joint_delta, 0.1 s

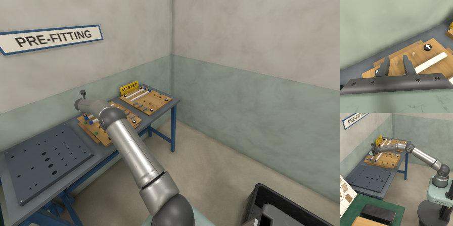R joints 12 64 19 48 -64 29 -121, 904 -136 46, 72 -33 -61, -41 -91 0, 33. Torso joints 407. Base. Camera -14 84 609, 49 -60 -63, -78 -63 0

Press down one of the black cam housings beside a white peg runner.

R494497545520480509482500 T502
